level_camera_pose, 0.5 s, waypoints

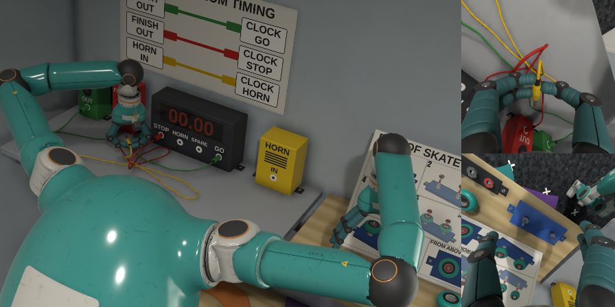R 377 906 1146, -1 100 0, -100 -1 -9, 126, tips 0 -75 146, 12 74 147, -12 74 147. L -203 984 1594, -2 100 6, -93 0 -35, 5, tips 0 11 128, 12 -9 130, -12 -14 129. Base. Camera 1051, 4 52 85, 100 -8 0
R594726536499600500400499491126t500500500i500500500m500500500 L449746648498600506407500465005t500500500i500500500m500500500 B500500500

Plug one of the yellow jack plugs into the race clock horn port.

L463747646503600507403501523000t500485491i500513492m500512494
